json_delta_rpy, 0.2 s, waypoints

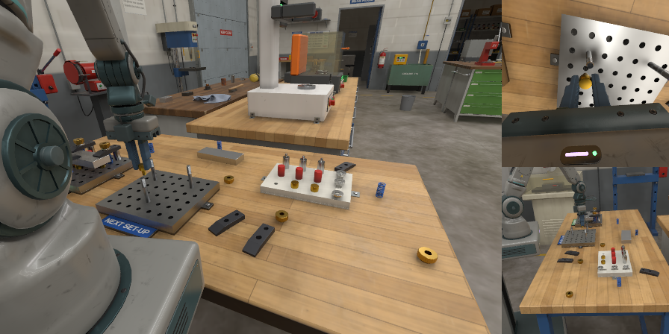R 443 117 86, 0 0 -100, 0 -100 0, 18. Base. Camera -71 -238 342, 89 13 -44, 13 -99 -3

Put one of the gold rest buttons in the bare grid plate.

{"arm": {"position": {"x": 0.0, "y": 0.1, "z": -18.1}, "rotation": {"roll": 0.1, "pitch": -0.3, "yaw": 0.0}, "grip": 0.00}, "base": {"forward": 0.1, "left": 0.0, "turn_left": 0.0}}
